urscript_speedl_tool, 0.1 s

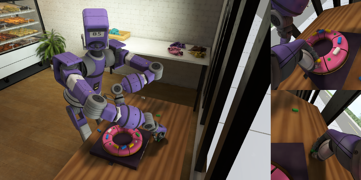R 164 839 832, 0 100 0, 84 0 54, 7, tips 15 35 124, 24 56 125, 7 57 125, -10 43 55. L -65 779 879, -11 99 -4, -61 -3 79, 8, tips 16 -34 124, 22 -58 126, 6 -56 124, -10 -43 56. Base. Camera 855, 2 51 86, 100 -3 0

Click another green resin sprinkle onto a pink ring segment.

speedl(in_tool([0.000, 0.000, 0.000, 0.00, 0.00, 0.00]), a=5) # right
rq_move(255) # right
set_thumb([0.000, 0.000, 0.000]) # right
set_index([0.000, 0.000, 0.000]) # right
set_middle([0.000, 0.000, 0.000]) # right
set_ring([0.000, 0.000, 0.000]) # right
speedl(in_tool([0.013, -0.004, -0.027, 0.00, 0.00, 0.00]), a=5) # left
rq_move(227) # left
set_thumb([0.000, 0.000, 0.000]) # left
set_index([0.000, 0.000, 0.000]) # left
set_middle([-0.004, -0.012, -0.001]) # left
set_ring([0.000, 0.000, 0.000]) # left
set_base([0.000, 0.000, 0.00])
